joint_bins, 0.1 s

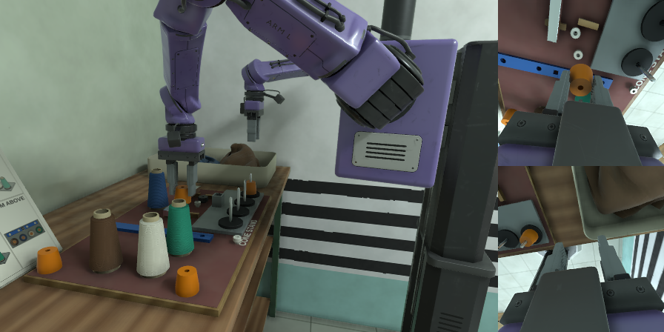R joints 127 57 55 115 -44 -96 69, 455 -240 186, 0 0 -100, 18 -98 0, 50. L joints 131 31 37 110 -45 -65 -4, 468 169 112, 0 0 -100, -97 -24 0, 34. Torso joints 736. Base. Camera 62 762 341, 37 -90 -23, -92 -38 3

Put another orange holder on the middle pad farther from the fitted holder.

128 128 128 128 128 128 128 136 132 119 132 136 129 133 138 69 128 128 128 128
